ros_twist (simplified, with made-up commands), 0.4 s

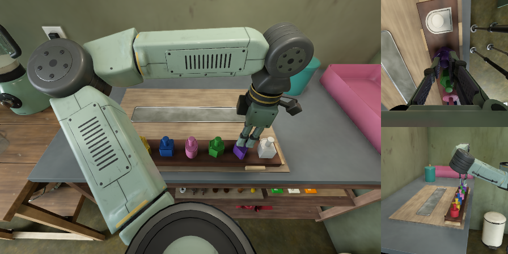R 512 -154 920, 0 0 -100, -99 15 0, 17. Base. Head 0 50. Camera 233 0 1297, 65 0 -76, 0 -100 0

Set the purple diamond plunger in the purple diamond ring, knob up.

twist: {linear: {x: 0.000, y: 0.000, z: 0.000}, angular: {x: 0.00, y: 0.00, z: 0.00}}
gripper: {position: 0.032}
cmd_vel: {linear: {x: 0.000, y: 0.000}, angular: {z: 0.000}}
head: {pan: 0.00, tilt: 0.00}
